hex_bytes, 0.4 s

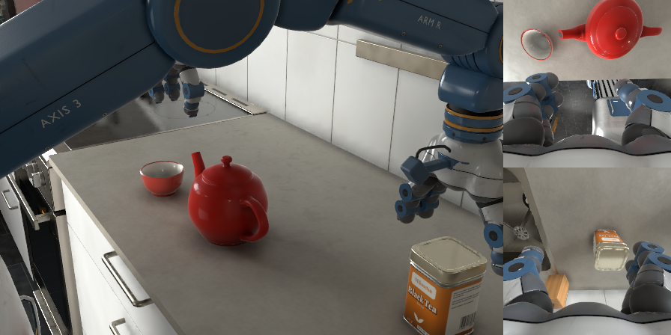R 234 328 579, 1 100 0, -44 1 90, 112, tips 0 -68 116, 15 67 117, -15 67 117. L -123 279 940, 0 100 0, 55 0 -84, 69, tips 0 47 116, 15 -45 117, -15 -45 117. Camera 528, 0 40 92, 100 0 0

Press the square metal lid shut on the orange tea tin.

8397CD7FA800800800073800800800800800800800800800800800800800800800657800800800800800800800800800
